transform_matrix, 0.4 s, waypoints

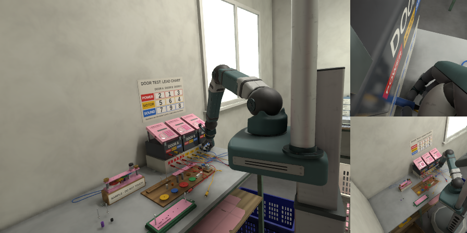R 532 -380 33, 56 30 -78, -29 -81 -52, 3, tips 16 33 106, 19 57 108, 7 45 63. Camera -75 733 527, 58 -79 -18, -81 -57 -10
matrix: 0.780 -0.288 0.555 0.532 -0.511 -0.805 0.301 -0.380 0.361 -0.519 -0.775 0.033; gripper: 0.003; thumb: 0.016 0.033 0.106; index: 0.019 0.057 0.108; middle: 0.007 0.045 0.063

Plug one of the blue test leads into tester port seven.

matrix: 0.782 -0.287 0.553 0.533 -0.510 -0.805 0.303 -0.379 0.359 -0.519 -0.776 0.032; gripper: 0.012; thumb: 0.017 0.028 0.107; index: 0.018 0.066 0.107; middle: 0.007 0.045 0.070
